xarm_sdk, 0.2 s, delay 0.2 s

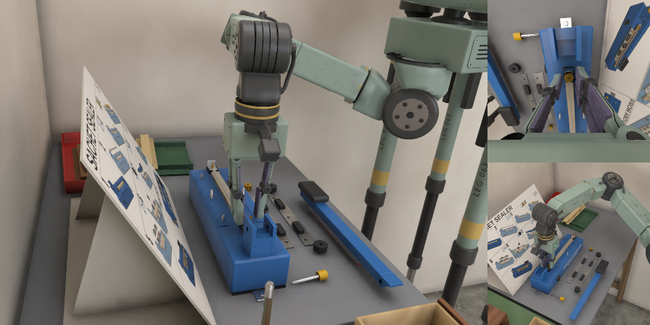R 666 102 862, 0 0 -100, 97 -26 0, 22. Base. Camera 986 619 1201, -47 -79 -40, -87 48 7
arm.set_servo_cartesian([666.2, 102.3, 862.2, -179.9, 0.2, 75.0])
arm.set_gripper_position(159)
base.move(0.0, 0.0, 0.0)

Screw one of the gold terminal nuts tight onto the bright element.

arm.set_servo_cartesian([664.7, 97.1, 857.8, -179.9, 0.2, 74.9])
